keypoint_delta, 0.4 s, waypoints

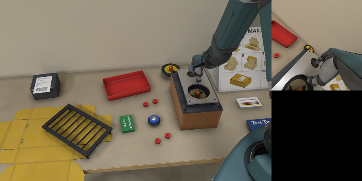R 234 664 773, -1 100 5, -8 -5 100, 32, tips 15 14 124, 15 79 125, 7 43 74. Base. Camera 839, -2 69 72, 100 3 0

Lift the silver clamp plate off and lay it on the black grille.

R500522500500501496500500505t500500500i500500500m500500500 B500500500
